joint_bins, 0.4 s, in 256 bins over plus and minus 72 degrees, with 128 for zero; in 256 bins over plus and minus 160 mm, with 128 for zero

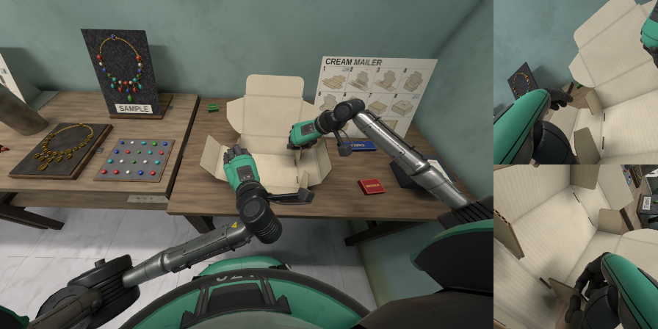R joints 30 51 -27 102 69 -71 -63, 500 -256 59, 27 -23 -93, 15 97 -19, 0, tips 18 37 105, 19 52 106, 7 44 72, -10 40 64, -21 39 57. L joints 24 12 -71 123 -42 -100 67, 380 -37 117, 43 5 -90, -89 -13 -44, 96, tips 15 20 119, 21 -113 120, 4 -114 121, -12 -114 117, -27 -107 100. Torso joints 262. Base. Head -7 49. Camera 122 -9 525, 57 -8 -82, -12 -99 1

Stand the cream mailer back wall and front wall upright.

108 135 134 139 125 151 124 0 128 129 128 128 128 128 128 128 124 128 128 124 128 128 126 128 128 128 128 128 128 128 255 128 128 128 128 128 128 128 128 128 128 128 128 128 128 128 128 128 128 128 128 128
